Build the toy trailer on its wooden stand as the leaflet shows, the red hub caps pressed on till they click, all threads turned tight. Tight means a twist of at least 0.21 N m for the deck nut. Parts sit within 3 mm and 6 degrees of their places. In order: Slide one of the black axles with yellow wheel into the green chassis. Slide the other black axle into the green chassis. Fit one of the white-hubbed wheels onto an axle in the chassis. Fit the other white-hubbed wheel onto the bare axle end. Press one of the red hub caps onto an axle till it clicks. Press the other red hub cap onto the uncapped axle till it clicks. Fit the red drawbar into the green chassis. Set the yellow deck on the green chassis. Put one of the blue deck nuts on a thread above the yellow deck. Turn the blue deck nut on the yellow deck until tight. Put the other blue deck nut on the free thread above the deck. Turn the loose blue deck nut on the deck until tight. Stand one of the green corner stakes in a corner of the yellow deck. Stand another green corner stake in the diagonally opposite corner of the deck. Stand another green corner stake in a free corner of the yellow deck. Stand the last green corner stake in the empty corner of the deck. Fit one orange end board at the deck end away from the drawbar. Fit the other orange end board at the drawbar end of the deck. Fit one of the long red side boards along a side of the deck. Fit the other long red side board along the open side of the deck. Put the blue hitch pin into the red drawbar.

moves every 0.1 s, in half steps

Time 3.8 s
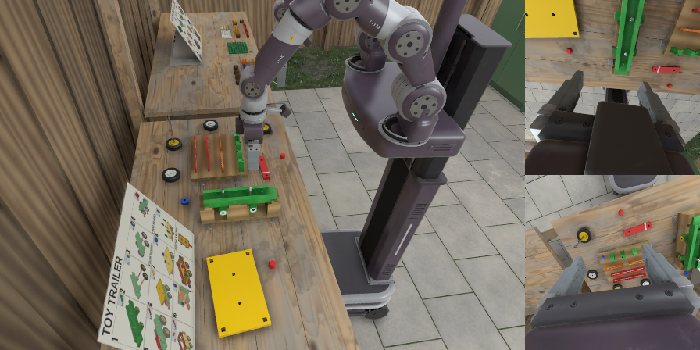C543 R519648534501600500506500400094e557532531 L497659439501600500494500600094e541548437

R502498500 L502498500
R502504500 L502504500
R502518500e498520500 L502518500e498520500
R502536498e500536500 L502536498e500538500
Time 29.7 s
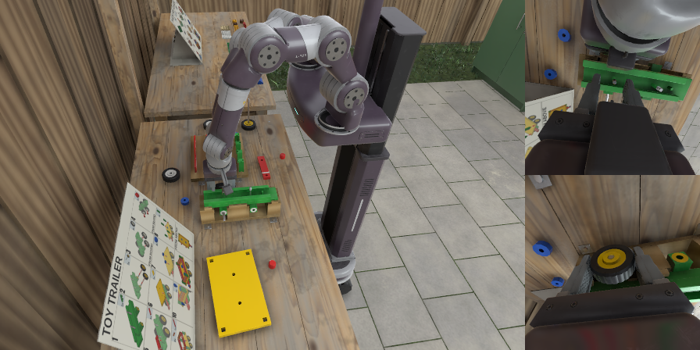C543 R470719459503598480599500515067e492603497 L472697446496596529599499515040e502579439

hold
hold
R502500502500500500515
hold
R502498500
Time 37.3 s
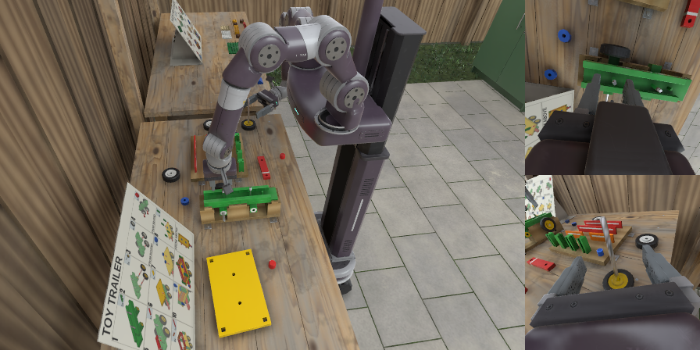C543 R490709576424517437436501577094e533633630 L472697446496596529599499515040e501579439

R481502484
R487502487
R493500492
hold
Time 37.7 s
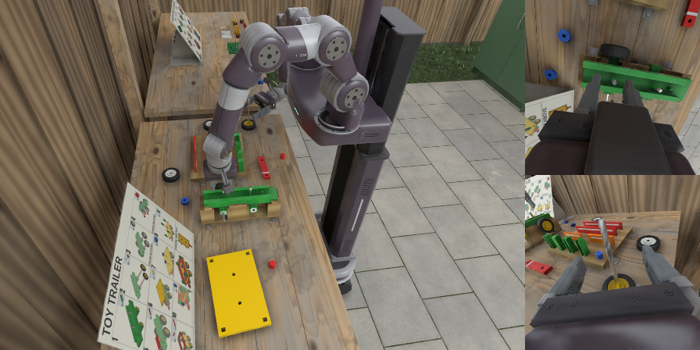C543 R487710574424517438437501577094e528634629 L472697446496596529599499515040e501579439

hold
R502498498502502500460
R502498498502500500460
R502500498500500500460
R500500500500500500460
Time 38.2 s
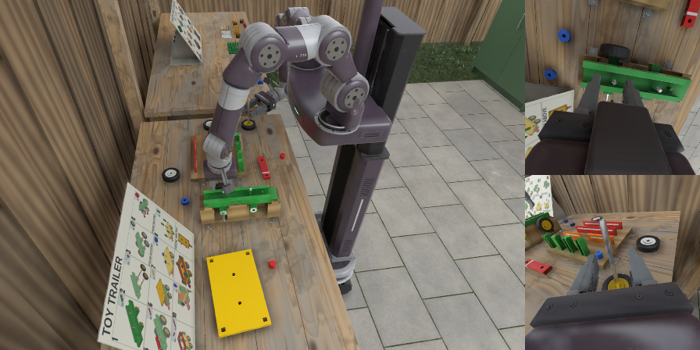C543 R487710574424517438437500578049e528634629 L472697446496596529599499515040e501579439

R500498498500500500460
R502498498500500500480
R502498498
hold
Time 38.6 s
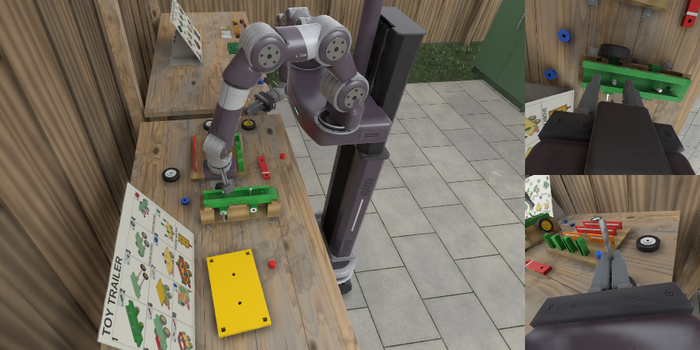C543 R487710574424517438437500578007e528634629 L472697446496596529599499515040e501579439

hold
hold
R501472496 L509472486497484495540
R501442488498498500500 L520446465494462489540
R500418463493490494500 L536430436491438484540
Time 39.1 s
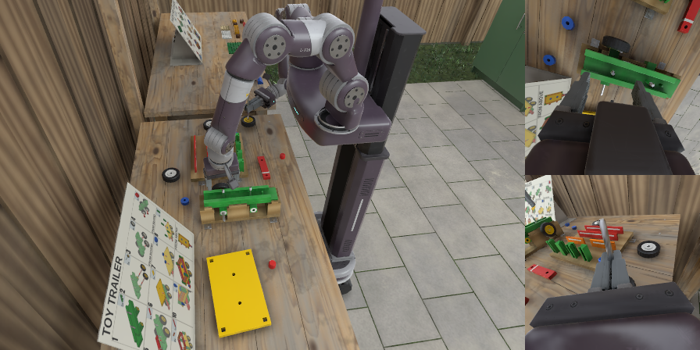C543 R487705574424518438437501578007e527629630 L473692443496596527596496528073e504574439

R500410433488482489500 L554430412488420479521
R505424401489474477500e419430486 L564436393487408477500e534460483
R511452384497470469500 L568448386486404479500
R516498397517472459500 L571456382483402482500
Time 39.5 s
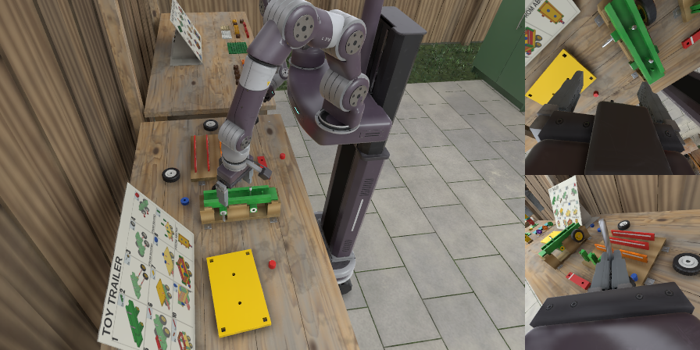C543 R488690553441528424425517564007e511615627 L487678420497599514554489584094e515562433

R520538427537476455500 L573466383483402486500
R516562465554484459500 L569484388482404488500
R508566500565490467500 L565502400484414490500
R494556529570498478500 L544518432489442494500
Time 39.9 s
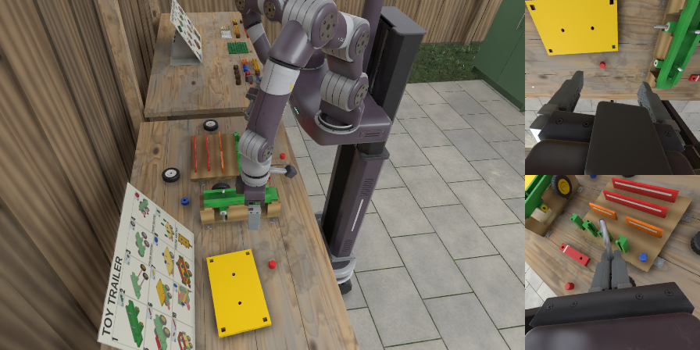C543 R490703547462570439423513563007e489605610 L500676399499600502493498600094e524558425

R475540550574502491500e428452380 L524526464493470496500e500510484
R448514560574506506500 L509520488496488499500
R425488561571508520500
R403456549562508534500e469446362 Le498500500
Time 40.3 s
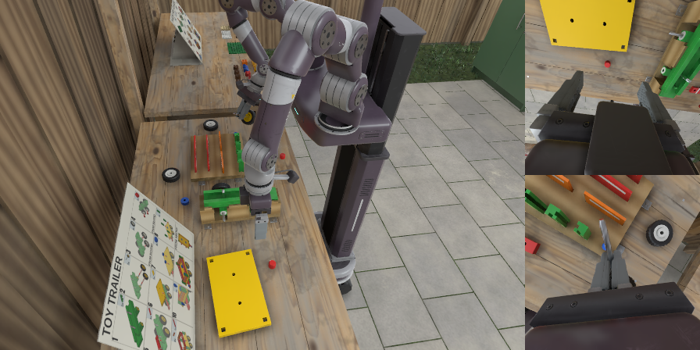C543 R478705559455587482427475563007e476595585 L501679396500600500485500599094e524561422

R391430529552506544500
R389412502538502551500
R395406475523498552500
R409412437505492544500
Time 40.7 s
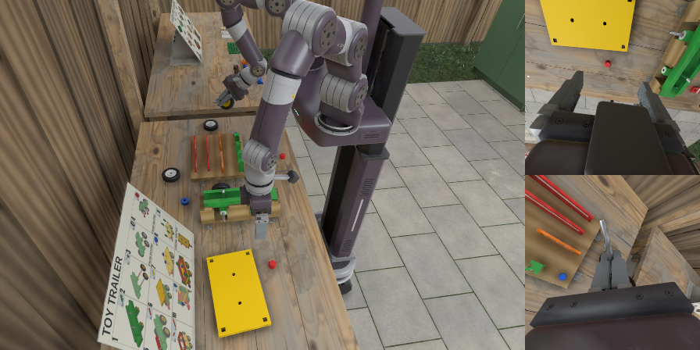C543 R456688557428570501442439553007e474585561 L501679396500600500485500599094e524561422

R433424405491486531500
R468458383487480505500
R505494374486476479500
R546524381494476454500
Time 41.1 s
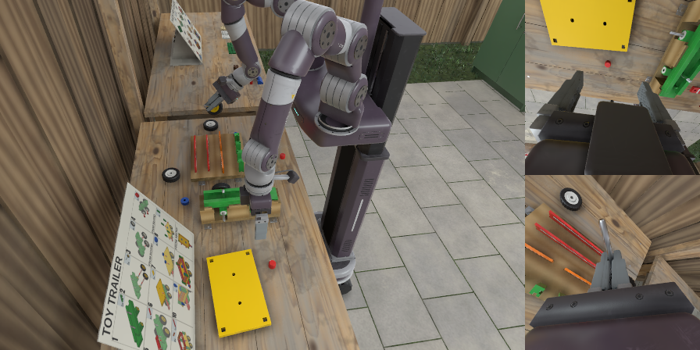C543 R452682533431571485433445550007e479575541 L501679396500600500485500599094e524561422

R578538398503476437500
R599536423513478429500
R607526443520480429500
R612508465528480430500
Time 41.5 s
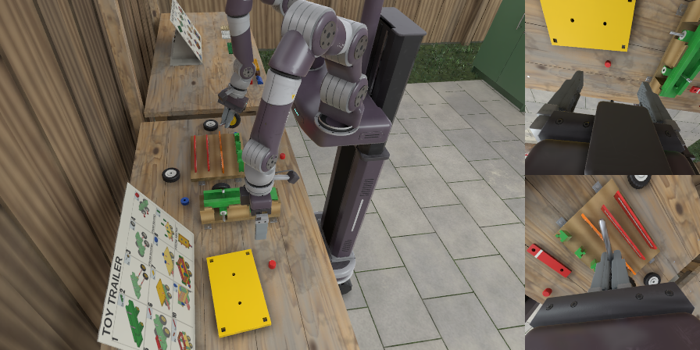C543 R469689519468594486410475536007e489565528 L501679396500600500485500599094e524561422

R611492477531478431500
R603470479536476436500
R581452475541474445500
R525440450539466472500
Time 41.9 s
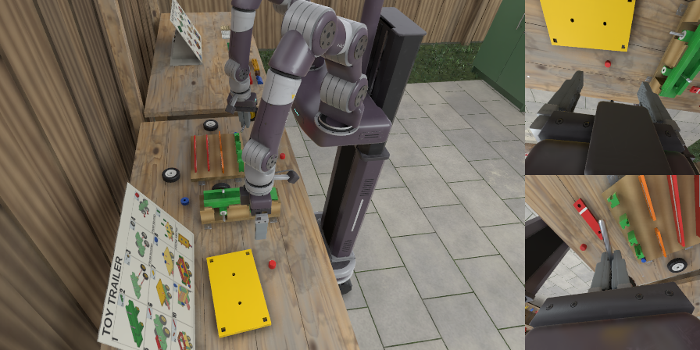C543 R490682512514598515402512517007e498560519 L501679396500600500485500599094e524561422

R469440426533460499500
R443452414527456516500
R445468414522458521500
R465492437515470516500
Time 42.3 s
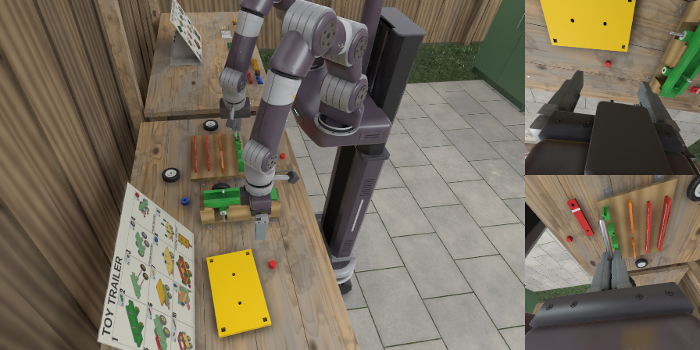C543 R480674494498594534401502488007e506562507 L501679396500600500485500599094e524561422

R485510466507484508500
R496512491
hold
hold
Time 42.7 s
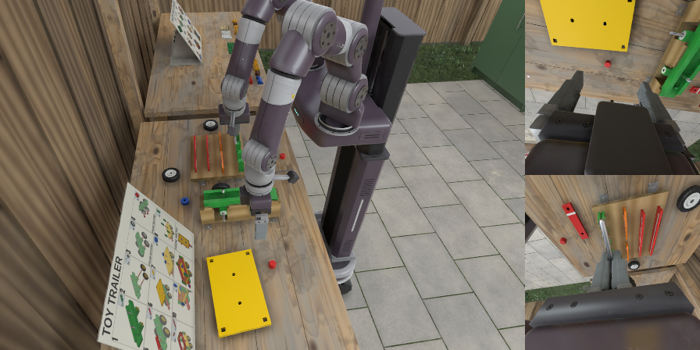C543 R479676492495593536401500484007e506565503 L501679396500600500485500599094e524561422

R502498502
hold
hold
R501498504
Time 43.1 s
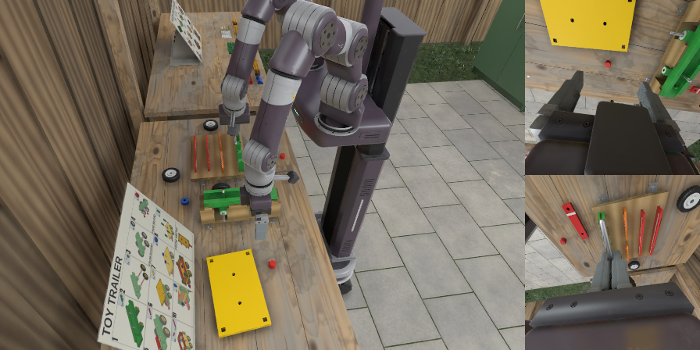C543 R480676492495593536401500484007e506565503 L501679396500600500485500599094e524561422

hold
R501498504
hold
hold
B499504500
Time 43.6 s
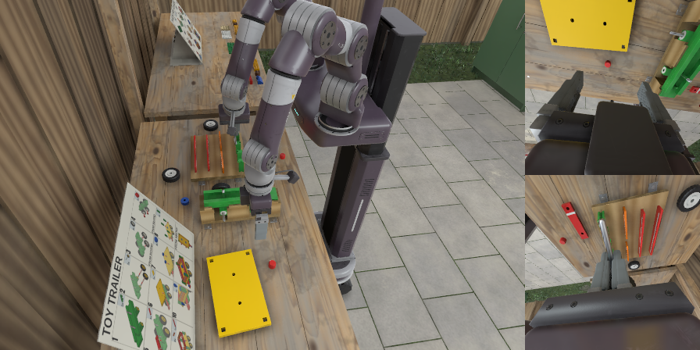C543 R479676492495593536401500484007e506565503 L501679396500600500485500599094e524561422

B495515500
B490530499
B485543499
B483550499
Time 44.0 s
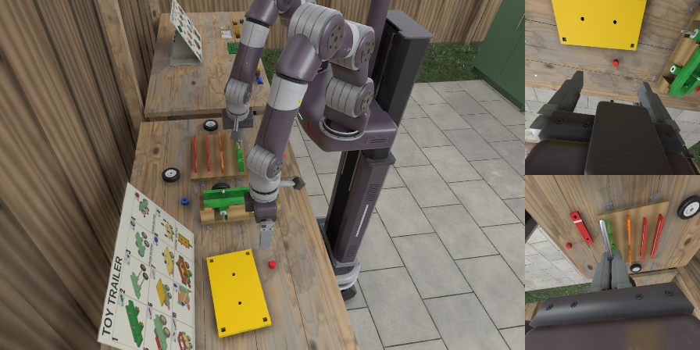C543 R484676483495594535401501484007e512565493 L506679387500600500485500599094e529561412

B483550499
B486543499
B490531499
B495515500
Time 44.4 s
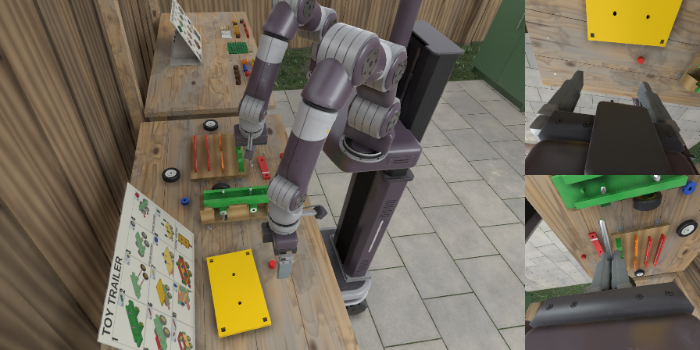C543 R494676464494593536401500485007e520565477 L515680368500600501485499599094e537561396

hold
hold
R501498504
hold
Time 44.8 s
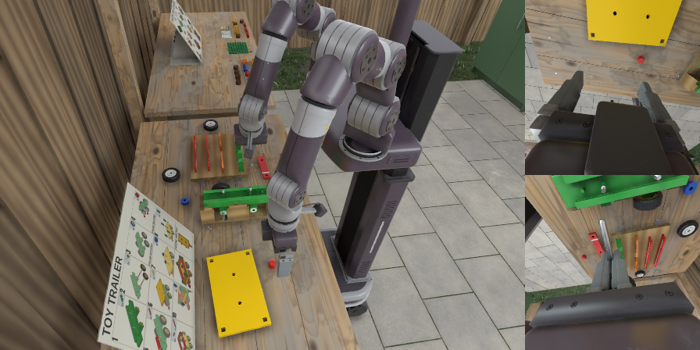C543 R493676466495593535401500485007e520565476 L515679370500600500485500599094e538561395

hold
hold
hold
hold
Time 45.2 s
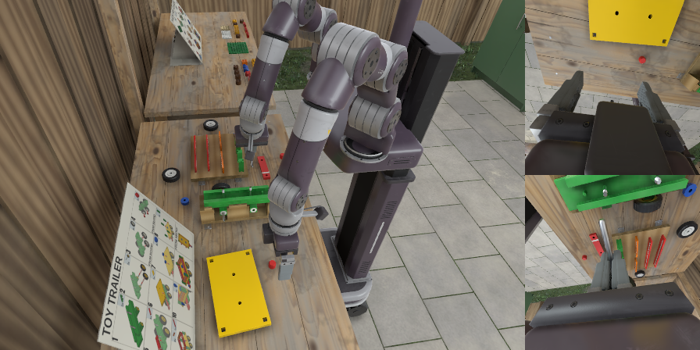C543 R494676464495593536401500485007e520565476 L515680368500600501485499599094e538561394

L490482520505512503460
R502498500 L476470538511526506460
L455476566516542512460
L438494589519550516460
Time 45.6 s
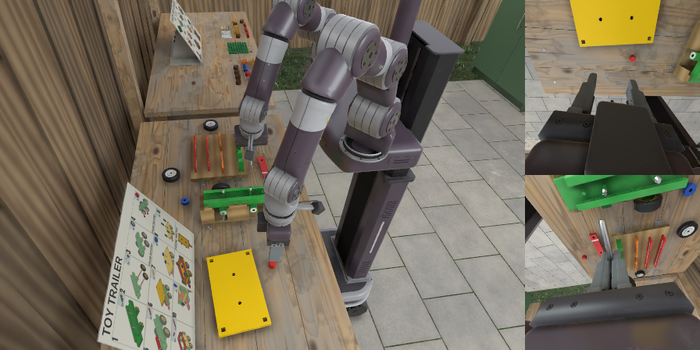C543 R494676465495593536401500485007e520566476 L510676376496600507502493600052e537558398

L427510603520552521460
L424518604520550521478
L425524603518548522500
L427528601517546524500
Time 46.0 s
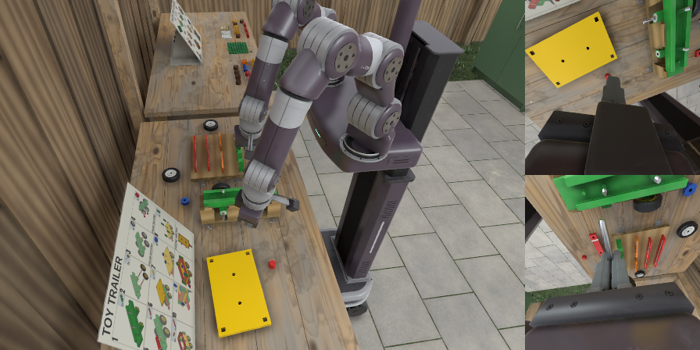C543 R493676465495593536401500485007e520566476 L494679396489597523538483591000e529563403

L429530601515544526500
L427532601515542528500
L427534601512542529500
L430538599512540529500
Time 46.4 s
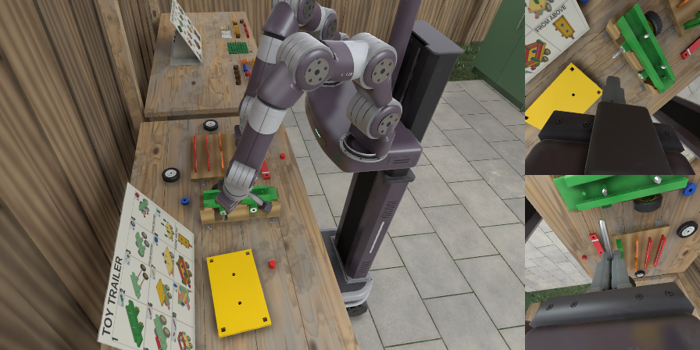C543 R494676465495593536401500485007e520566476 L479687416481591537567484573000e521573409

L432540598512538529500
R502502502 L435542594510534529500
R502522502 L443544586509528526500
R503548503 L454542572506522522500
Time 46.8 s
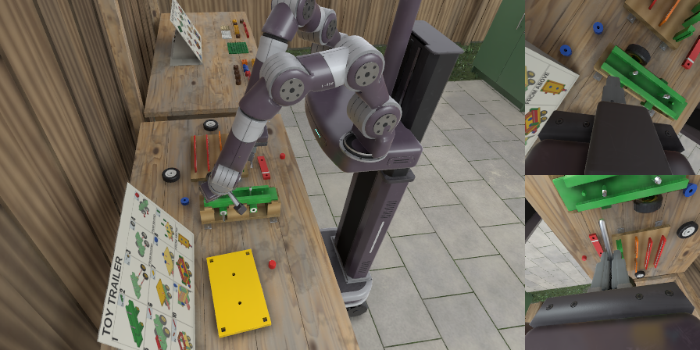C543 R493678465495593536401500485007e520567475 L466696435475584548584494553000e513586416

R503572503 L471534549503514515500
R502580502 L484522527
R503566505 L496510511
R503544503498500502500
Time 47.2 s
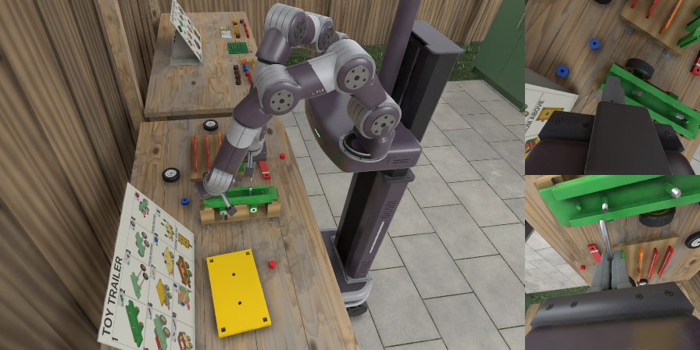C543 R494693465495593536401501485007e516578469 L461702442473582551588499548000e510593420

R503520503
R502504502
hold
hold
hold
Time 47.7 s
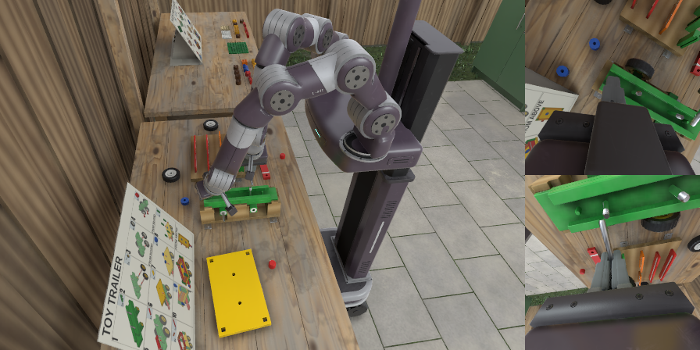C543 R494696465495593535401500485007e515580469 L461701442473582551588499548000e510593420

R498498530504500501500 L502504502
R494500558510500502500 L502508500
R491518572522500505500 L504510501
R492540568530498504500 L504510501
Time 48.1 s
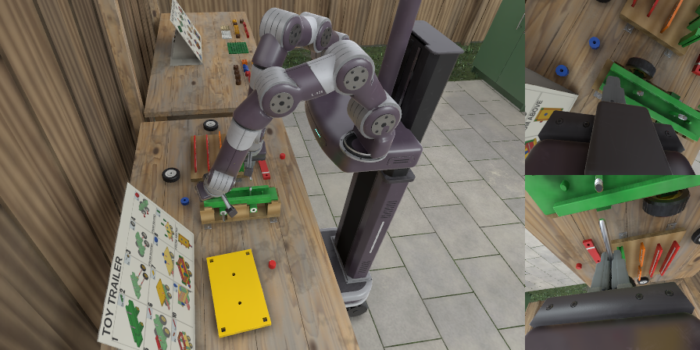C543 R493697472494592539401500485007e513581470 L461703441473582551588499548000e510595419

R496552546524498503500 L502510500
R499550522514500503500 L502508498
R503542507 L504504501
R504534501 L504502501
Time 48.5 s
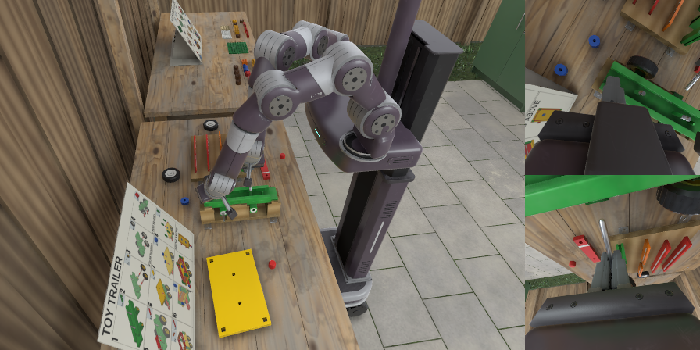C543 R491707480492585552401501484007e510593467 L461705441473582551588499548000e510596419

R503524497
R501518494
R504512491498500500500
R504506489496500499500
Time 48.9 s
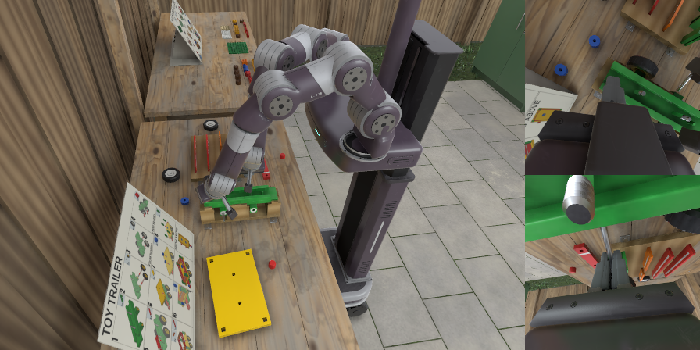C543 R492713479492585551401500484007e510598466 L462705441473582551588499548000e510596419

R503502488494500499500
R502502490492500500500
R501502494
R502498498498500500500
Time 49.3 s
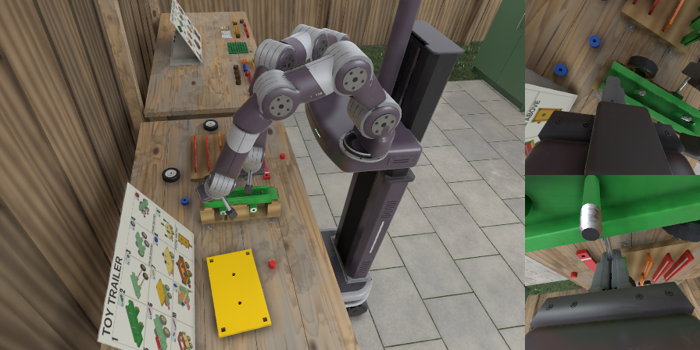C543 R492714476492588548401500484007e510597466 L462705441473582551588499548000e510596419

hold
hold
R502504498488500497500
R503512497476500497500
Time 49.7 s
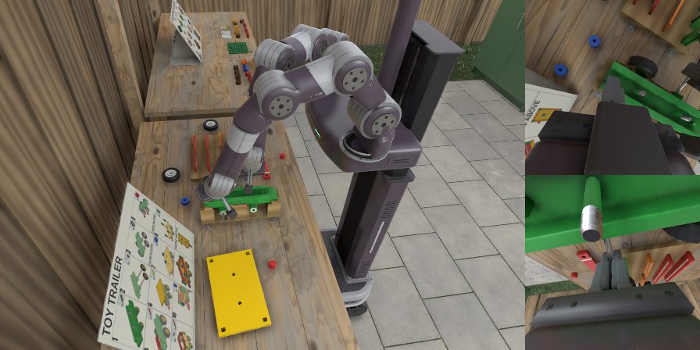C543 R492714476493589545401500484007e510597466 L462705441473582551588499548000e510596419

R502516492468500495500
R503518486466500495500
R504516480470500496500
R505510475478500497500
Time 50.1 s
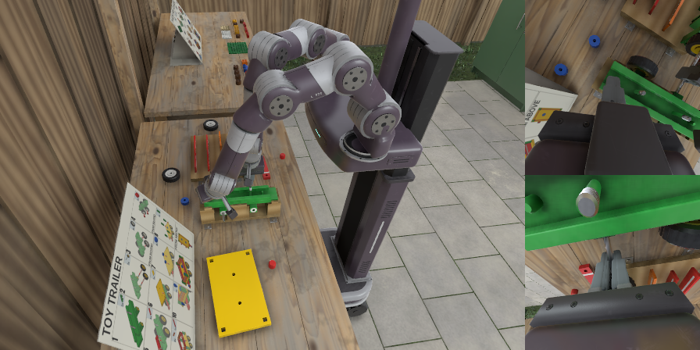C543 R493718473496597523401500484007e506595471 L462705441473582551588499548000e510596419

R506506471
R506502471496500499540
R506500483500500500540
R503498495500500500540
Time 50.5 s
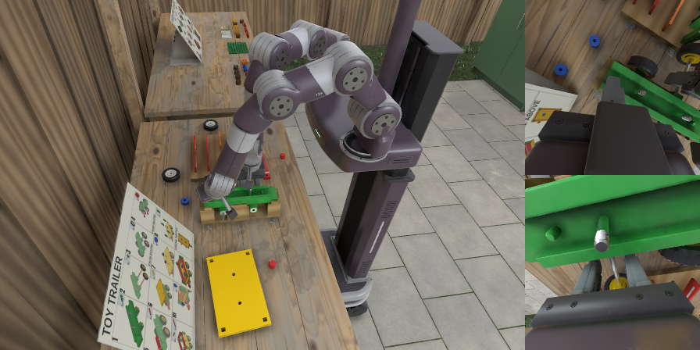C543 R494719468497598518401500484047e507595470 L462705441473582551588499548000e510596419

R502498502500500500540
R502498502500500500530
hold
hold
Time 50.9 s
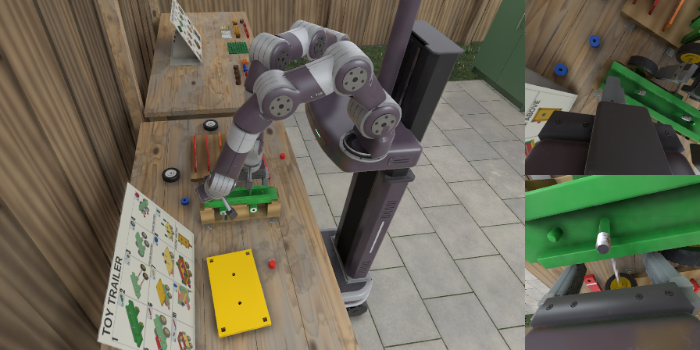C543 R494719468497598518401500484094e507595469 L462705441473582551588499548000e510596419

hold
R496504528488500497500
R491506551478500497500
R489504569480500498500
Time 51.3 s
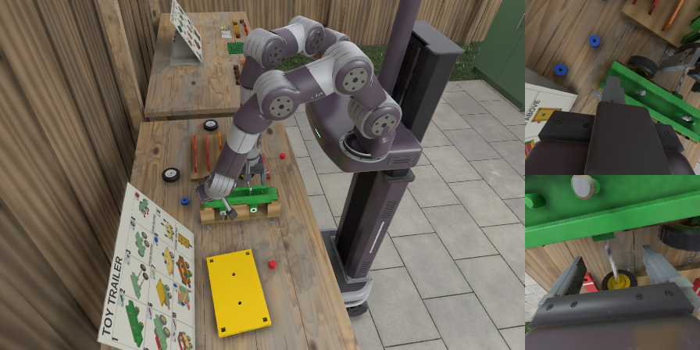C543 R493720472498599511401500484094e503594475 L462705441473582551588499548000e510596419

R493500570488500497500
R495500560
R497500542
R499498524
